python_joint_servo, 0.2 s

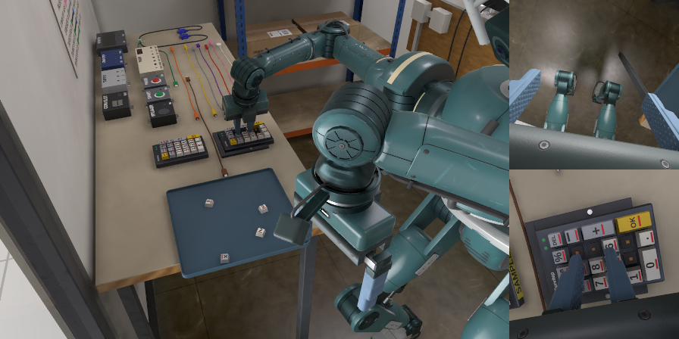R joints 88 104 -85 118 74 -101 -64, 274 -551 846, -8 -32 -94, -97 25 0, 24. L joints 125 13 -101 71 -57 99 -123, 479 41 1047, 0 0 -100, 0 -100 0, 110. Torso joints 252. Base. Camera 714 264 1465, -38 -67 -64, -85 53 -4
right.servo_j([1.536, 1.814, -1.492, 2.052, 1.294, -1.763, -1.111])
right.gripper.move(0.024)
left.servo_j([2.179, 0.225, -1.766, 1.232, -0.997, 1.724, -2.147])
left.gripper.move(0.110)
torso.move(0.252)
base.move(0.000, 0.000, 0.000)

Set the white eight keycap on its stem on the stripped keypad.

right.servo_j([1.537, 1.814, -1.489, 2.052, 1.296, -1.766, -1.112])
